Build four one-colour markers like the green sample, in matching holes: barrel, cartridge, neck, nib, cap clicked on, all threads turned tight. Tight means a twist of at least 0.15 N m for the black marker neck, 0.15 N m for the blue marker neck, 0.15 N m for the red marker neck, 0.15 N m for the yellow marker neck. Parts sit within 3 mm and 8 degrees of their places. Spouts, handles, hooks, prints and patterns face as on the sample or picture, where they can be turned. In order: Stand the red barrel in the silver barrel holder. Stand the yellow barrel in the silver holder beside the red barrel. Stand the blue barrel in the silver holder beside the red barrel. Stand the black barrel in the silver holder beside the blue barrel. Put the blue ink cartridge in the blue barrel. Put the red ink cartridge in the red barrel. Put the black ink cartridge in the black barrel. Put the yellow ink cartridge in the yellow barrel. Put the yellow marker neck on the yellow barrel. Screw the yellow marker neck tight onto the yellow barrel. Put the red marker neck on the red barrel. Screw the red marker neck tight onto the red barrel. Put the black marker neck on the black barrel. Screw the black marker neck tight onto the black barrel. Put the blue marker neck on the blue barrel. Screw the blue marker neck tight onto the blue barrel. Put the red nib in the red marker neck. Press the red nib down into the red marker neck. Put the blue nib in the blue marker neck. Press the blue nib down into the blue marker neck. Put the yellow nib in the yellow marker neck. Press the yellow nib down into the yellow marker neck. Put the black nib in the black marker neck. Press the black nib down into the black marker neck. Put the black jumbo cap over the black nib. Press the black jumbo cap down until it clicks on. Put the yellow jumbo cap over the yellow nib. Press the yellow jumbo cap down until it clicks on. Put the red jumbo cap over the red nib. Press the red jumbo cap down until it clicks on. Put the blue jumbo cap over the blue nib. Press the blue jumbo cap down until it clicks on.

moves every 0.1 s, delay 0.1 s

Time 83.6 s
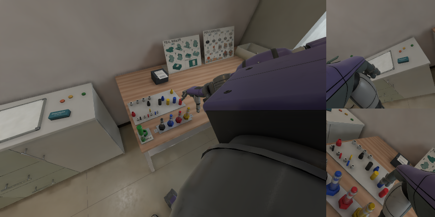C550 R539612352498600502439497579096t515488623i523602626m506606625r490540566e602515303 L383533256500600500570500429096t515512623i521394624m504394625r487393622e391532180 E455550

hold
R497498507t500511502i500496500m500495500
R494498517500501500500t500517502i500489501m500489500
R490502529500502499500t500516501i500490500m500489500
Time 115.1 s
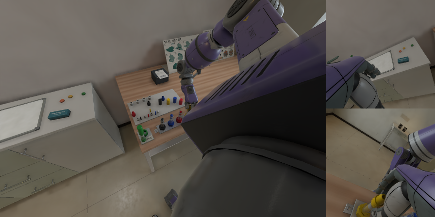C550 R539619351500600499529499404030t515524624i523570626m506569625r490540566e556515337 L384532255500600500570500429096t515512623i521394624m504394625r487393622e391531180 E455550

R501500500500492500500
R501500500
hold
hold
R500500500501501500500t500505500i500493499m501495500
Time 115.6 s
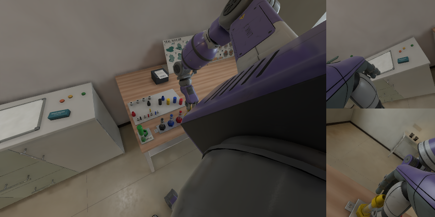C550 R539619351500600499540499408030t515524624i523570626m506569625r490540566e553514337 L384532255500600500570500429096t515512623i521394624m504394625r487393622e391531180 E455550

R500500500501503500500
R500500500500506500500i500494500m500495500
R500500500500511500500t500504500i500496500m500495500
R500500500500527500500t500499500i500498500m500495500
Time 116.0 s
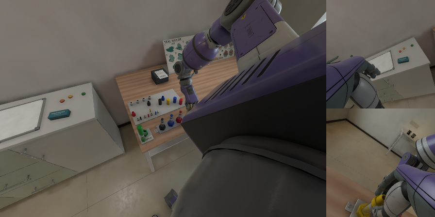C550 R539619351500600500534500406021t515528624i524564626m506564625r490540566e554514337 L384532255500600500570500429096t515512623i521394624m504394625r487393622e391531180 E455550

R500500500500543500500i500501500m500497500
R500501500500550500500t501512496i499494498m499495497r500500499
R500501501500553500500t503526491i498488496m499491495r500500497
R500500500500552500500t504533486i498483494m499487493
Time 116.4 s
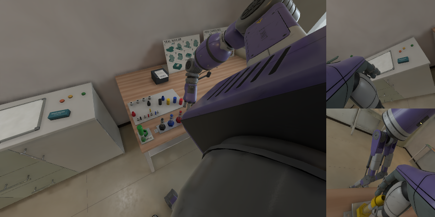C550 R539619351501600500470500405018t515529624i524562625m506561625r490541565e564516335 L384532255500600500570500429096t515512623i521394624m504394625r487393622e391531180 E455550

R500499499500553501500t504531488r500500497e539496479 Le501500500
R499500499501552501500i497483494m500486494r500500497
R499500500501552500500t504529488
R500501500500551500500r500500497
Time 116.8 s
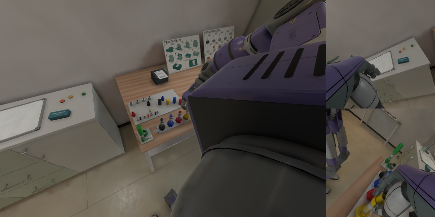C550 R538620352500600500410500456015t515531624i524562625m507561625r490541561e579515327 L384533256500600500570500429096t515512623i521394624m504394625r487393622e391532181 E455550

R501500501500549500500
R502500500500540500500m498486493r500501497
R502500500501530500500
R500500501501525500500
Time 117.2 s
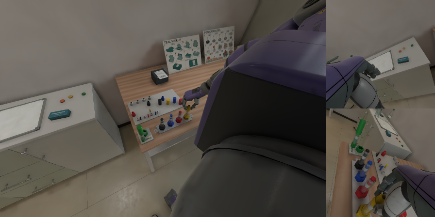C550 R539620352500600500402500522015t515532624i524562625m506561625r490541558e586509320 L384533256500600500570500429096t515512623i521394624m504394625r487393622e391532181 E455550

R500500501500524500500r500501498
R501500500500522500500
R500500500500520500500
R499500500500519500500
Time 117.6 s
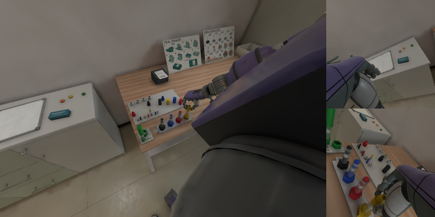C550 R539620351500600500416500555015t515532624i524562625m505561625r490542556e594512313 L384533256500600500570500429096t515512623i521394624m504394625r487393622e391532181 E455550

R499500500501519500500
R499500500501518500500e509512491
R500500501500524500500
R500500501500537500500
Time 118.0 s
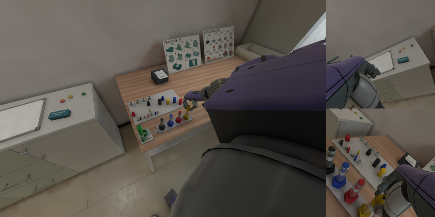C550 R539620351500600500436500577015t515532624i524562625m505561625r490542556e601519306 L383533256500600500570500429096t515512623i521394624m504394625r487393622e391532181 E455550

R499500501500548500500
R500500501501553500500
R500500500500553499500
R500500500500553499500
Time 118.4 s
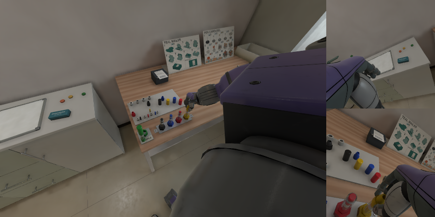C550 R539620352499600500502500600015t515532624i524562625m505561625r490542556e599527310 L383533256500600500570500429096t515512623i521394624m504394625r487393622e391532181 E455550

R500500500500553499500
R500500500500553499500
R499500500500554499500
R499500500500553500500i497482493r500501500
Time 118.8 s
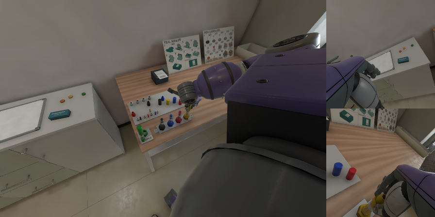C550 R539620352500600501573500568015t515532624i524562625m505561625r490542556e587535322 L383533256500600500570500429096t515512623i521394624m504394625r487393622e391532181 E455550

R499500500499548500500
R500501500499536500500
R500501500499523500500
R500500500500511500500
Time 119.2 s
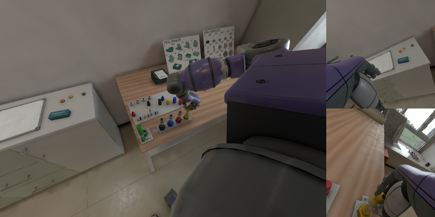C550 R539620352500600500599500512015t515532624i524562625m505561625r490543556e577539329 L383533256500600500570500429096t515512623i521394624m504394625r487393622e391532181 E455550

hold
hold
R499500500499499500500t503525491i497484494m500489495
R500500500499497500500t501511497i499493498m500495498
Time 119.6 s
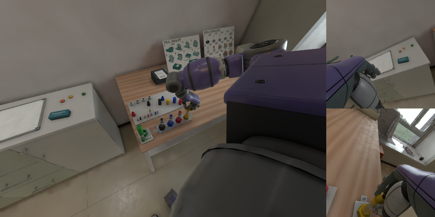C550 R539620352500600500600500506015t515532624i524562625m505561625r490543556e576539330 L383533256500600500570500429096t515512623i521394624m504394625r487393622e391532181 E455550

R500500500500494500500t500499500i500501500m500501500
R500500500500489500500
R500500500500473500500t500499500i500502500m500502500
R500500500500456500500t500499500i500502500m500502500
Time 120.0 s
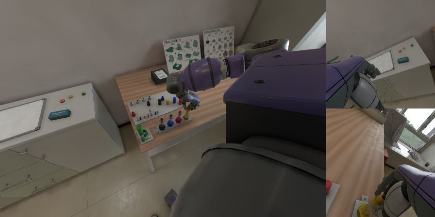C550 R539620352500600500598500521019t515529624i524564626m505563625r490543556e577539329 L383533256500600500570500429096t515512623i521394624m504394625r487393622e391532180 E455550

R501500499500450500500t500496500i500505500m500505500
R500500499500449500500t500495500i500505500m501506500r500498504
R500500500500448500500r500497506
R500500500500448501500t500498500m501502500r500498507e533482471
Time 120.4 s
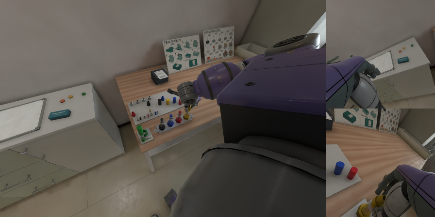C550 R539620352501600500556500583029t515525624i524569626m505568625r490542558e587535322 L383533256500600500570500429096t515512623i521394624m504394625r487393622e391532181 E455550

R500500500500448501500r500499506
R500500500500448501500r500500504
R501500500500447501500
R501500500499449501500r500500501
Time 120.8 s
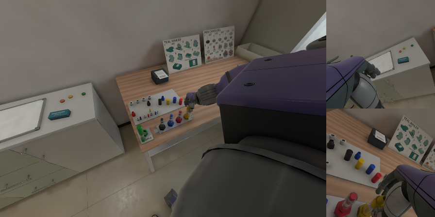C550 R539620351501600500479500598031t515524624i524569626m506569625r490540565e599526310 L384532255500600500570500429096t515512623i521394624m504394625r487393622e391532181 E455550

R501499501500462501500r500500501
R501499501500473501500
R500500500499479500500
R500500501500481500500
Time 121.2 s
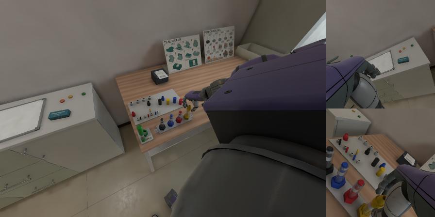C550 R539619351501600500432501573031t515524624i524569626m506569625r490540566e601518306 L384533255500600500570500429096t515512623i521394624m504394625r487393622e391532181 E455550

R500500501500481501500
R500500501500480501500
R500500501500481500500
R500500500500481500500
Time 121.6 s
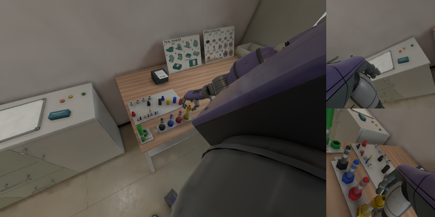C550 R539619352500600500413500549031t515524624i524569626m506569625r490540566e595513312 L384533255500600500570500429096t515512623i521394624m504394625r487393622e391532181 E455550

R500500500499481500500
R501500500499481500500
R500501500500473500500
R499501500500459500500
